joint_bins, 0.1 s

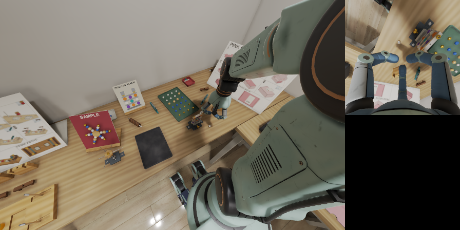R joints 33 -7 130 8 48 -42, 249 -166 127, 0 0 -100, 100 6 0, 19, tips 0 -18 132, 15 9 132, -15 9 132. Torso joints 166. Base. Head -28 55. Camera 44 176 605, 51 -27 -82, -47 -88 0

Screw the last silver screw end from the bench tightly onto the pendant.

129 129 128 128 128 94 35 128 128 128 128 128 128 128 128 128 128 128 128 128 128 128
